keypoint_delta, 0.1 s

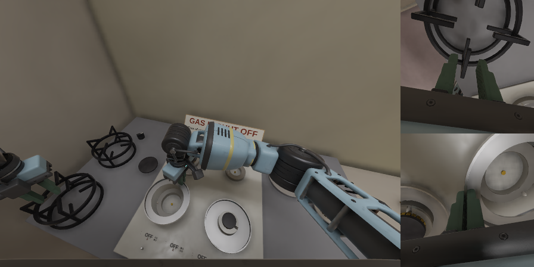R -69 477 248, -3 100 -6, -52 -6 -85, 3. L -443 401 166, 0 100 1, 76 -1 65, 28. Base. Head 0 44. Camera 552, 0 69 73, 100 0 0

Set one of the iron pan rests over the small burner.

R501501500498500496503500504 L500500500500500500500500500
